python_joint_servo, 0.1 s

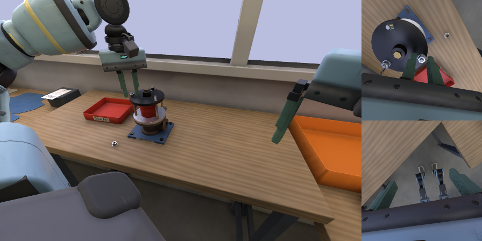R joints 153 9 -84 87 120 -101 82, 432 17 207, 0 0 -100, 0 -100 0, 110. L joints 30 106 27 108 113 -107 -89, 385 469 166, 0 0 -100, -91 41 0, 22. Torso joints 319. Camera 203 63 356, 57 58 -58, 71 -70 0
right.servo_j([2.668, 0.159, -1.472, 1.517, 2.087, -1.763, 1.435])
right.gripper.move(0.110)
left.servo_j([0.521, 1.846, 0.470, 1.881, 1.974, -1.862, -1.548])
left.gripper.move(0.022)
torso.move(0.319)

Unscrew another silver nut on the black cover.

left.servo_j([0.491, 1.837, 0.509, 1.881, 1.967, -1.873, -1.959])
